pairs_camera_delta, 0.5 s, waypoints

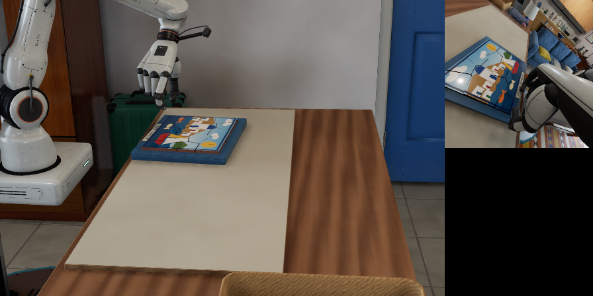R -164 -126 1997, 3 93 37, -31 36 -88, 30, tips 23 30 156, 23 102 158, 9 62 104, -14 58 92, -31 55 84. Base. Camera 697, -3 -93 -37

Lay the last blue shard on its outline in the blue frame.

position x=-69 y=-66 z=-52 rotation rx=+0.3 ry=+0.0 rz=-0.3 grip=+1 thumb thumb_x=+0 thumb_y=+1 thumb_z=+1 index index_x=+0 index_y=+0 index_z=+1 middle middle_x=+0 middle_y=+0 middle_z=+1 ring ring_x=+0 ring_y=+0 ring_z=+2 little little_x=+0 little_y=+0 little_z=+0 | base forward=+0 left=+0 turn_left=+0.0
